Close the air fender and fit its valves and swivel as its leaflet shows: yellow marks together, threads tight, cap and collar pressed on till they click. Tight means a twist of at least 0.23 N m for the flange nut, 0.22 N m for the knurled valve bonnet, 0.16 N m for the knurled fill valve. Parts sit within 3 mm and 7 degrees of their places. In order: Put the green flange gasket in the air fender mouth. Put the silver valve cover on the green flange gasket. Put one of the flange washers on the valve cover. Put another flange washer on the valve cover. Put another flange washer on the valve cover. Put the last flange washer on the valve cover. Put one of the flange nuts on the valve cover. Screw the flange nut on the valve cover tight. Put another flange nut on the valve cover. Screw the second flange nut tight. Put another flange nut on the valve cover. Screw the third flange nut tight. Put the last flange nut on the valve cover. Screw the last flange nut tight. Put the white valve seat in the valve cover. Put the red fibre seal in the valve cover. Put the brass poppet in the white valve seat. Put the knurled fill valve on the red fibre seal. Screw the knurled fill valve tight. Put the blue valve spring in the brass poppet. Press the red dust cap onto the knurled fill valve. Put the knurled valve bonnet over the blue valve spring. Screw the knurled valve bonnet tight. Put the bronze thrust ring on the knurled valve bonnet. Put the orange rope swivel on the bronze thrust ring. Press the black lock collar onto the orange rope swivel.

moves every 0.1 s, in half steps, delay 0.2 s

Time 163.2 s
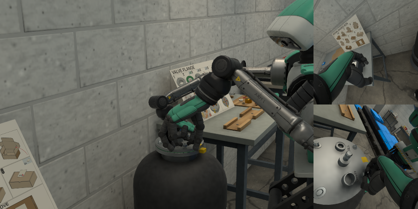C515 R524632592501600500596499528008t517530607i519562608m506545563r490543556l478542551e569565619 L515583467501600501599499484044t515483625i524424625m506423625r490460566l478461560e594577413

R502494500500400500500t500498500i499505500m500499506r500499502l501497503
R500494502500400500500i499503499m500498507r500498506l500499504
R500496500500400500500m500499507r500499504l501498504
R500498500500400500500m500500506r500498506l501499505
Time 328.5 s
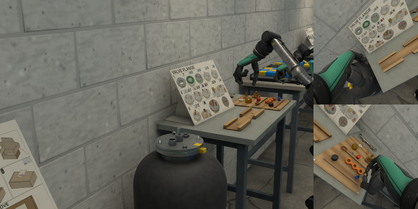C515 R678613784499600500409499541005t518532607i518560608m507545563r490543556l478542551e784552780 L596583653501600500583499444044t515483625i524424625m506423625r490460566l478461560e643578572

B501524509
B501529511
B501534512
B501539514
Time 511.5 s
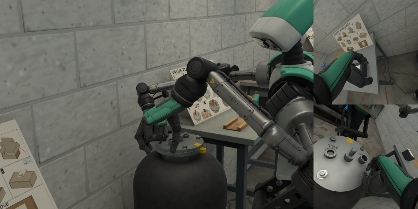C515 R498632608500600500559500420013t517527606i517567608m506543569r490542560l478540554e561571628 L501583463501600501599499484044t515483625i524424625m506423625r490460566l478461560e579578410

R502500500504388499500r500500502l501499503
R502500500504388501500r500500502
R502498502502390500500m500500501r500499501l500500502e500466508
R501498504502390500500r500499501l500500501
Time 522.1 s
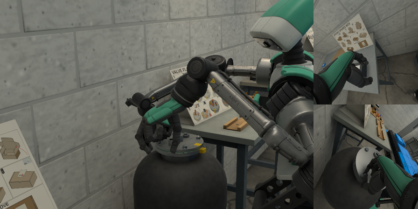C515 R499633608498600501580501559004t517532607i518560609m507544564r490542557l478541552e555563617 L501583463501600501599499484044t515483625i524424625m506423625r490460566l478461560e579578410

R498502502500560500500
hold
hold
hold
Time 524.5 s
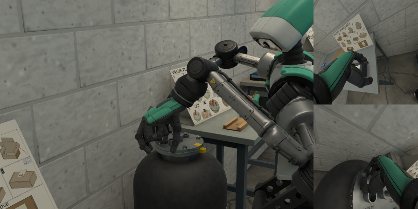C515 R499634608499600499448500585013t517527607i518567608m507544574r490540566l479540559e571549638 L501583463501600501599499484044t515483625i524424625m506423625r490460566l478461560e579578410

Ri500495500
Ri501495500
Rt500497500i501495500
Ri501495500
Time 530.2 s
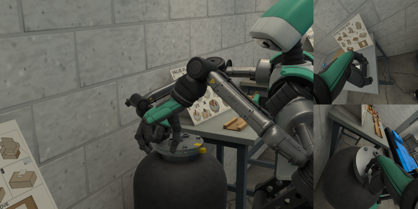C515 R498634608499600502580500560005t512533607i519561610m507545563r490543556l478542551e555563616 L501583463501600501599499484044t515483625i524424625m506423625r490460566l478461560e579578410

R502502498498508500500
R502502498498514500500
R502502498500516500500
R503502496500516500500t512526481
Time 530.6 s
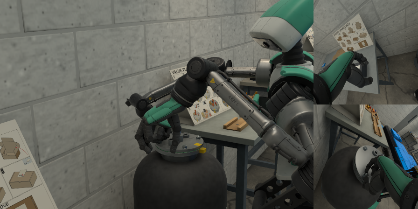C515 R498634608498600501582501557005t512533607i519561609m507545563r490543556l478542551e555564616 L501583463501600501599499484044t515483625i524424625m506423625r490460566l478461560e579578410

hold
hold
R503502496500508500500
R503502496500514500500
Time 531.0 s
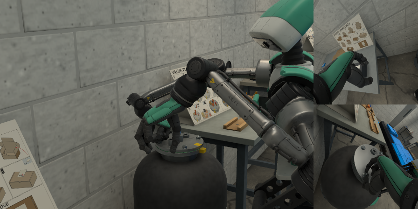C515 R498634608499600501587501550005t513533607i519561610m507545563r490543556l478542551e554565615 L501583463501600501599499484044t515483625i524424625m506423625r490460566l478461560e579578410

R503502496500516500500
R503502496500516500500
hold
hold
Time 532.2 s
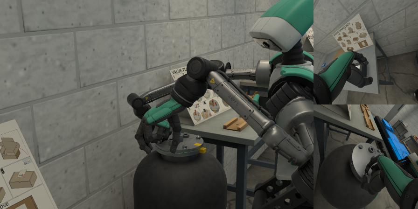C515 R498634608499600502592500540008t516531608i519562609m507545563r490543556l478542551e554566614 L501583463501600501599499484044t515483625i524424625m506423625r490460566l478461560e579578410

R500500502500502500500t501498499i498504499r500499504l501498505
Rt502501499i499500499m500500506r500497504l501499504
Rm499500506r500498506l501499506
hold
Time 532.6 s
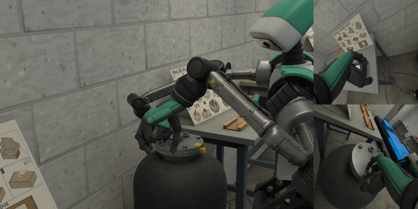C515 R498634608499600502592500539016t516525607i518569608m507544568r490542559l478540552e554566614 L501583463501600501599499484044t515483625i524424625m506423625r490460566l478461560e579578410

R502498500i500499500r500500504l501499504
Rm500500501l500500502
R500496500r500500502
R500484500
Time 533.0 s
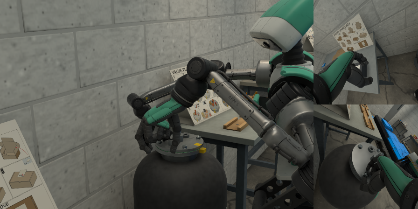C515 R499634608499600502592500539014t517527607i518568607m506544574r490540564l479539558e554566614 L501583463501600501599499484044t515483625i524424625m506423625r490460566l478461560e579578410

R502468498500498500500
R516454491500486500500
R533450478500470500500e519444536
R558466465500450502500e525420540
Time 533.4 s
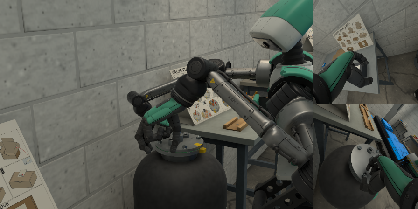C515 R499631608499600502592500539013t517527607i518567608m506544574r490540566l478539560e554564615 L501583463501600501599499484044t515483625i524424625m506423625r490460566l478461560e579578410

R578488454498434500500e529422536
R587500452498430498500
R580502455498434498500
R560502465500450498500
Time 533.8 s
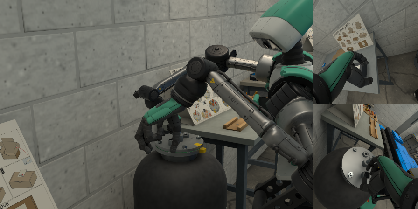C515 R509624601497600501574501567014t517527607i518567608m506544574r490540566l478539560e559550623 L501583463501600501599499484044t515483625i524424625m506423625r490460566l478461560e579578410

R537500479500468498500
R519500487500482498500
R509502494
R505500497500496500500
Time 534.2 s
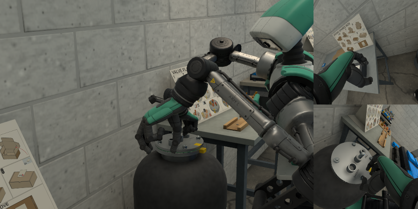C515 R522624593497600500545501589014t517527607i518567608m506544574r490540566l478539560e563545627 L501583463501600501599499484044t515483625i524424625m506423625r490460566l478461560e579578410

R502500498
hold
R502500500
hold
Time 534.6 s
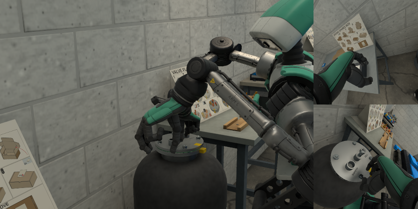C515 R523625592497600500541501591014t517527607i518567608m506544574r490540566l478539560e563545627 L501583463501600501599499484044t515483625i524424625m506423625r490460566l478461560e579578410

hold
R500514500498500498500i500499500
R500530498499502496500
R500538498
R500534500500502498500
R500528500
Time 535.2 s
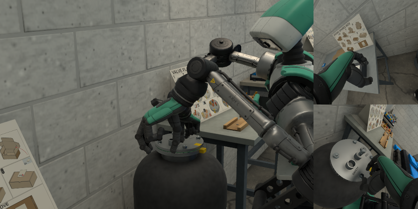C515 R524628592499600500541501591013t517527607i518567608m506544574r490540566l478539560e562547627 L501583463501600501599499484044t515483625i524424625m506423625r490460566l478461560e579578410

R500520500500502500500
R502510500
hold
hold
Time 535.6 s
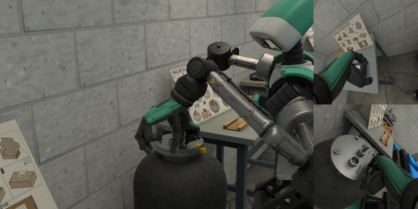C515 R523634592500600500543500591013t517527607i518567608m506544574r490540566l478539560e561550626 L501583463501600501599499484044t515483625i524424625m506423625r490460566l478461560e579578410

hold
Rt500505500i500495500
hold
Ri500495500
Ri501495500
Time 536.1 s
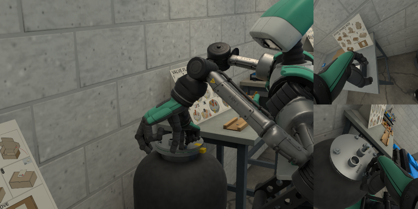C515 R524634592500600500543500590010t517529607i518564608m506544574r490540566l478539560e561550626 L501583463501600501599499484044t515483625i524424625m506423625r490460566l478461560e579578410

R500500500i500495500
Rt500498499i500499499
Rt501508495i502491494m500500499r500500498l501500499
Rt503518490i504483488m500500497r500500497l501500497
Rt503524486i505478484
Rm500500497r500500497
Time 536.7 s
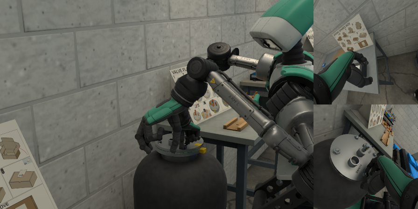C515 R524634592500600500543500590006t517531606i518560607m506544574r490540566l478539559e561550626 L501583463501600501599499484044t515483625i524424625m506423625r490460566l478461560e579578410

Rt504524485i506475483m500500497r500500497l501500498
Rm500500497l501500498
Rm500500497r500500497l500500498
Ri506475481m500500497l500500498
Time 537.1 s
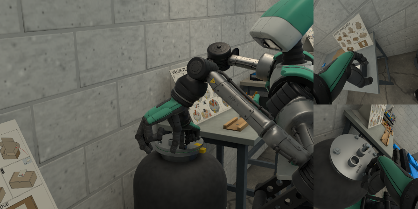C515 R524634592500600500543500590004t517533606i518561608m506544570r490540562l479539556e561550626 L501583463501600501599499484044t515483625i524424625m506423625r490460566l478461560e579578410

hold
R500502500500506500500m500500497r500501497l500501498
R500502500500518500500
R500502500500526500500
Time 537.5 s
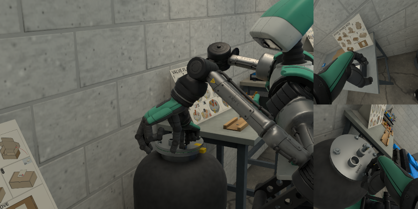C515 R524634592500600500543500590004t517533606i518560609m506544566r490540559l479539554e561550626 L501583463501600501599499484044t515483625i524424625m506423625r490460566l478461560e579578410

R500502500500530500500t504524484m500501498r500501499l500501499
R500502498500524500500
hold
Rr500501499l500501499
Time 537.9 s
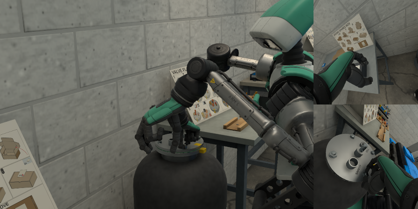C515 R523634592499600500556500583004t515533607i518560609m506544564r490541557l478541552e561552625 L501583463501600501599499484044t515483625i524424625m506423625r490460566l478461560e579578410

hold
hold
R502502498500508500500
R502502498500514500500
R502502498500516498500
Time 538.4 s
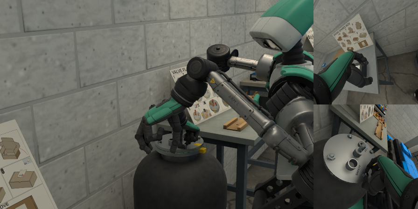C515 R523634592499600500560500580004t515533607i518560609m506545563r490542556l478542551e560552625 L501583463501600501599499484044t515483625i524424625m506423625r490460566l478461560e579578410

R502502498498516498500
hold
R502502498500506500500t508524483r499501500
hold
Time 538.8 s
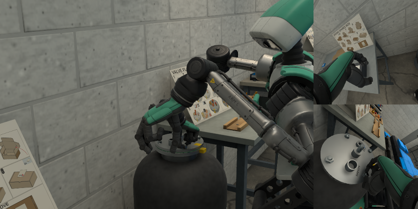C515 R523634592500600500567500575004t513533607i519561609m506545563r490542556l478542551e560553625 L501583463501600501599499484044t515483625i524424625m506423625r490460566l478461560e579578410

hold
R503502496500508500500
R503502496500514500500
R503502496498516500500
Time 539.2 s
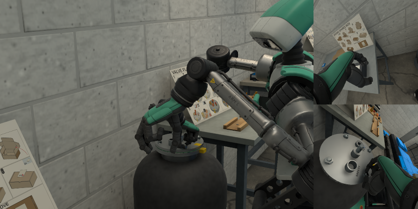C515 R523634592500600500568500573004t513533607i519561609m506545563r490543556l478542551e560553625 L501583463501600501599499484044t515483625i524424625m506423625r490460566l478461560e579578410

R505502497498516500500e498498498
Rt510524483i505475481
hold
hold
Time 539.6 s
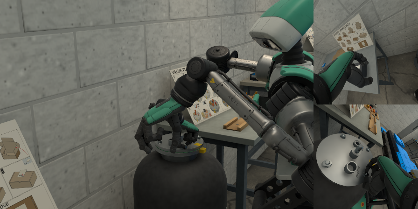C515 R523634592499600500574501567004t512533607i519561609m506545563r490543556l478542551e560553625 L501583463501600501599499484044t515483625i524424625m506423625r490460566l478461560e579578410

R505502497500508498500
R505502497500512498500
R505502497500514500500t512525482
R505502497500514500500
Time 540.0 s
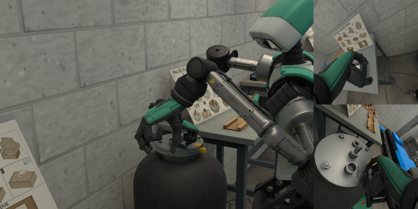C515 R523634592500600500576500564004t512533607i519561609m506545563r490543556l478542551e560553625 L501583463501600501599499484044t515483625i524424625m506423625r490460566l478461560e579578410

hold
hold
Rt510520487i503480486
Rt504507496i501492496
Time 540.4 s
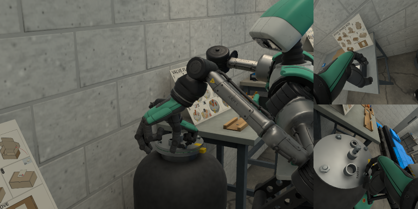C515 R523634592500600500580500560004t512533607i519561609m506545563r490543556l478542551e560553625 L501583463501600501599499484044t515483625i524424625m506423625r490460566l478461560e579578410

Rt500499500i500501500
Rt500498500
Ri499503500
R502502500500502500500t500497500i500503500
R500500500t500494500i499506500m500500502r500499501l500499501
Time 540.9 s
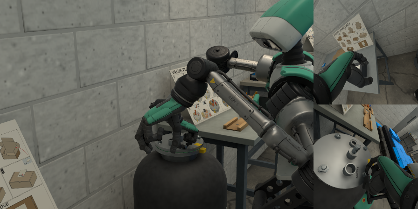C515 R524634592500600500581500559006t512532607i519562609m506545563r490543556l478542551e560554625 L501583463501600501599499484044t515483625i524424625m506423625r490460566l478461560e579578410

Rt503494500i499505499m500499506r500498504l500500503
Rt504497500i498503499m500498507r500499503l500499504
Rt504500500m500499507r500499507l501498506
Rm500500506
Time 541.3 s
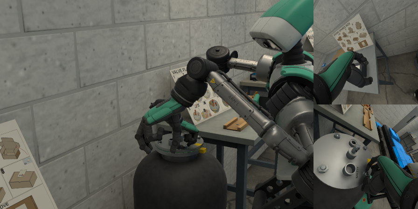C515 R524634592500600500581500559015t513526607i518567608m506544566r490541558l478542553e560554625 L501583463501600501599499484044t515483625i524424625m506423625r490460566l478461560e579578410

Rt502501500i500499500r500500504l501499502
Rr500500502l500500502
Rm500500501r500500502
R500496500
R500484500l501500501
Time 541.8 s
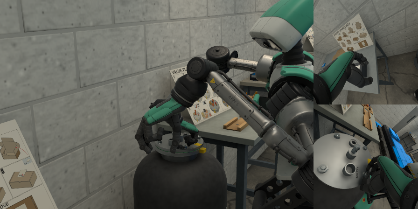C515 R524634592500600500581500559013t517527607i517567608m506543573r490541565l478540558e560554625 L501583463501600501599499484044t515483625i524424625m506423625r490460566l478461560e579578410

R500466500
R500440500l501499500
R499424506500496500500e514442501
R492434539500474500500e522442513
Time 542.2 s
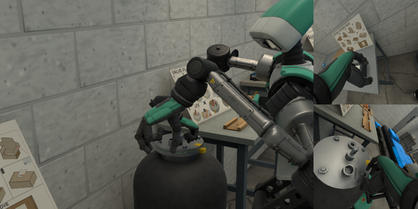C515 R524629592500600500581500559013t517527607i517567608m506543574r490541566l479540560e560552626 L501583463501600501599499484044t515483625i524424625m506423625r490460566l478461560e579578410

R483456574500450500500e535456529
R476480601498432500500e544474545
R472492611500424500500e549482551
R473500615500420500500
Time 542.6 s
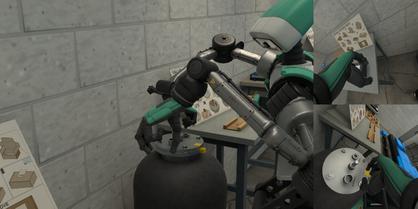C515 R521617602499600500565501576013t517527607i517567608m506543574r490541566l479539559e565542629 L501583463501600501599499484044t515483625i524424625m506423625r490460566l478461560e579578410

R474500611502422500500
R479514596502432500500
R483524576502446500500
R489532545502468500500
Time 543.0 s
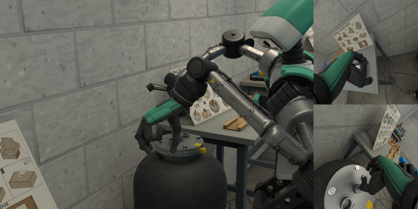C515 R516617625500600499516501599013t517527607i517567608m506543574r490541566l479539559e578539640 L501583463501600501599499484044t515483625i524424625m506423625r490460566l478461560e579578410

R495530517
R500522502
R500512498
R500506498
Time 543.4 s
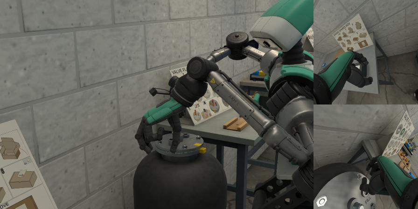C515 R514623633501600500497500600013t517527607i517567608m506543574r490541566l479539559e583542645 L501583463501600501599499484044t515483625i524424625m506423625r490460566l478461560e579578410

R500504500
Re501510504
hold
hold
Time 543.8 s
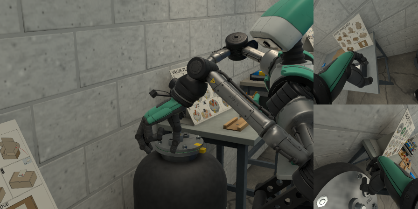C515 R514624632500600500497500600013t517527607i517567608m506543574r490541566l479539559e583542645 L501583463501600501599499484044t515483625i524424625m506423625r490460566l478461560e579578410

hold
hold
hold
hold
R500516500500502502500
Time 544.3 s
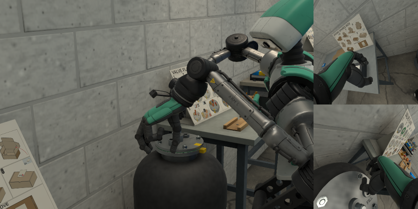C515 R514625632500600500497500600013t517527607i517567608m506543574r490541566l479539559e583544646 L501583463501600501599499484044t515483625i524424625m506423625r490460566l478461560e579578410

R500532500
R500538500
R500534500500502500500
R502528500e495526503
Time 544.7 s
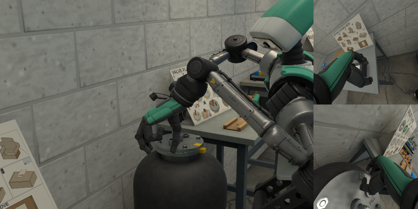C515 R514629632499600500498500600013t517527607i517567608m506543574r490541566l479539559e582545646 L501583463501600501599499484044t515483625i524424625m506423625r490460566l478461560e579578410

R502522498e501522506
Re501514504
R500502500
hold
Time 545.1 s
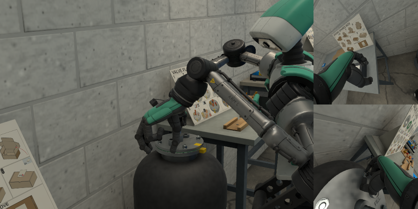C515 R514634632500600500498500600013t517527607i517567608m506543574r490541566l479539559e581549646 L501583463501600501599499484044t515483625i524424625m506423625r490460566l478461560e579578410

hold
Rt500503500i500497500
Rt500505500i500495500
Ri500495500
Ri501494500
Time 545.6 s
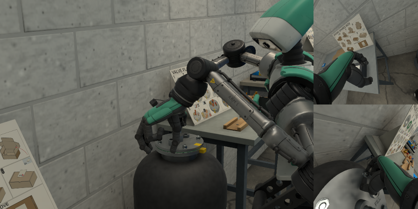C515 R514634632499600500498500600011t517528607i517566608m506543574r490541566l479539559e581550646 L501583463501600501599499484044t515483625i524424625m506423625r490460566l478461560e579578410

Ri501494500
Ri500499499
Rt501507495i502491494m500500499r500500499l500500499
Rt502517490i504483488m500500497r500500497l500500498
Rt503523485i505477483l501500497
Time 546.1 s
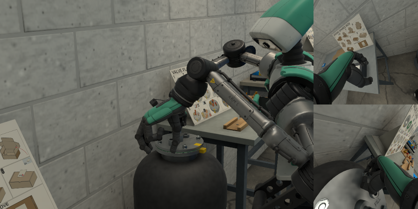C515 R514634632499600500499500600006t517531607i518561609m506543574r490541566l479539559e581550646 L501583463501600501599499484044t515483625i524424625m506423625r490460566l478461560e579578410

Rm500500497r500500497
Rt504524485i506475483m500500497r500500497l501501497
Rt503524485m500500497
Rm500500497r500500497l500500498
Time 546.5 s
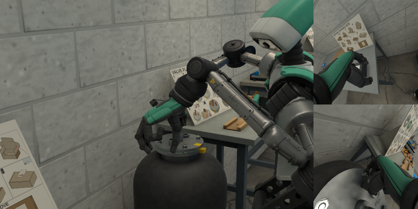C515 R514634632499600500498500600004t518533606i518561608m506543571r490540563l479539557e581550646 L501583463501600501599499484044t515483625i524424625m506423625r490460566l478461560e579578410

R500500500500502500500t503524484i506475481m500500497r500501497l500500498
R500500500500512500500
R500500498500522500500m500500497r500501497l500501498
R500500498500528500500
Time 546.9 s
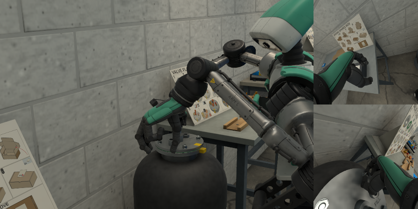C515 R514634632499600500499500600004t517533607i518560609m506543567r490541560l479539554e581550646 L501583463501600501599499484044t515483625i524424625m506423625r490460566l478461560e579578410

R500500498500528500500
R500500498500518500500m500501498r500501499l500501499
R502502498500508500500
hold
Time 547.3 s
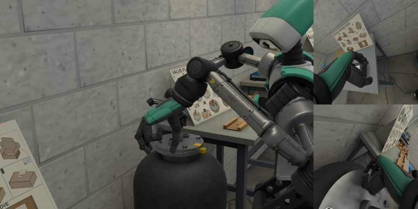C515 R514634632499600500516500599004t515533607i518561609m506543564r490541557l478540552e578551644 L501583463501600501599499484044t515483625i524424625m506423625r490460566l478461560e579578410

hold
R502502498498508500500
R502502498498514500500
R502502498500516500500
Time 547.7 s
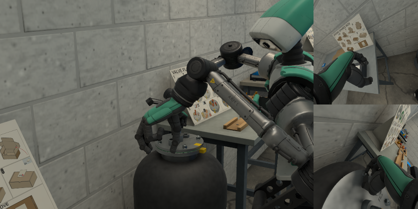C515 R514634632499600500519500598005t514533607i518561609m506544563r490542557l478541551e578551644 L501583463501600501599499484044t515483625i524424625m506423625r490460566l478461560e579578410

R502502498500514500500t508524483m500501500r500501499l500501500
R502502498500510498500
hold
hold
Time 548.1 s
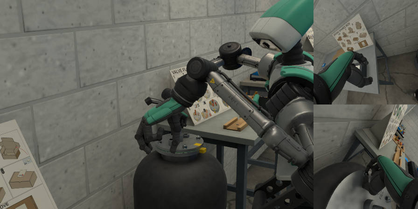C515 R514634632499600500527500596005t513533607i518561609m506545563r490542556l478541551e576552643 L501583463501600501599499484044t515483625i524424625m506423625r490460566l478461560e579578410

R504502499500508500500
R504502499500514500500
R504502499500516500500
R504502499500516500500t510525483
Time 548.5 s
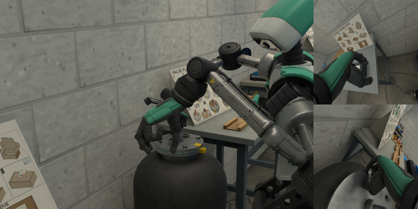C515 R514634632499600500530500595005t513533607i519561609m506545563r490543556l478542551e576552643 L501583463501600501599499484044t515483625i524424625m506423625r490460566l478461560e579578410

hold
hold
Rt509520488i503479486
Rt504507496i501492496
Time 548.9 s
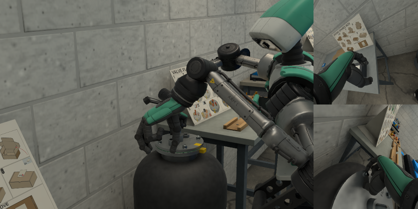C515 R514634633499600501538500593005t512533607i519561609m506545563r490543556l478542551e575553642 L501583463501600501599499484044t515483625i524424625m506423625r490460566l478461560e579578410

R504502499t500499500i500501500
hold
Rt499498500i499502500
R502500500500502500500t499497500i499503500
Rt500493501i499507500m500499502r500499501l500499501
Rt503495500i499506499m500499505r500499502l500500503
